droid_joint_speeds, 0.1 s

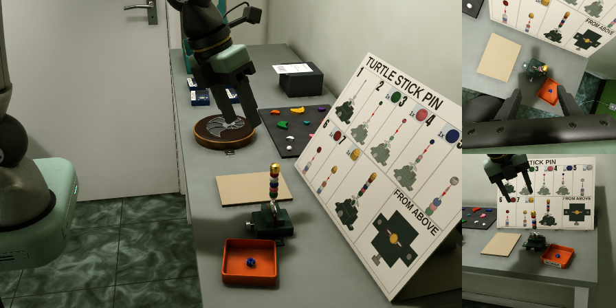R joints -4 3 -25 106 2 51 130, 500 -165 1111, 34 -12 -93, 43 -86 27, 60. Torso joints 467. Camera 375 -838 1436, 14 85 -50, 99 -16 0

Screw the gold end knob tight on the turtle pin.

[0.01, -0.03, -0.01, 0.01, 0.05, 0.02, -0.12, 0.45, 0.000]
